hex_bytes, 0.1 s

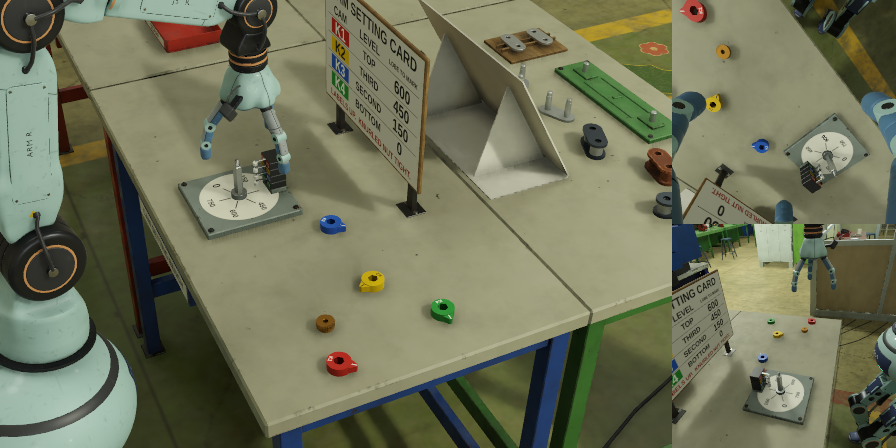R -134 887 1356, 0 100 0, -68 0 74, 137, tips 0 -77 147, 66 38 147, -66 38 147. Base. Camera 1194, 0 61 79, 100 0 0

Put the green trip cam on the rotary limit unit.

76871E8CF80B7F47AB2968008267F87D37EC7F982D7EC7F9800800800
